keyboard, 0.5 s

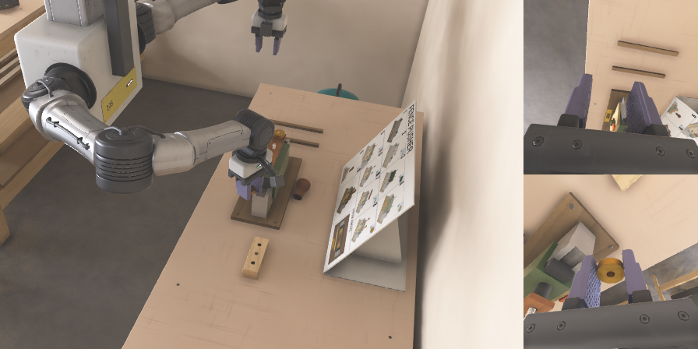R 21 857 995, 0 100 0, -68 0 -73, 28. L 62 741 1512, 0 100 0, 97 0 -25, 42. Base. Camera 989, 4 63 77, 100 -6 0

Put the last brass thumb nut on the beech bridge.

R> d24 r36 w53 q34 x28
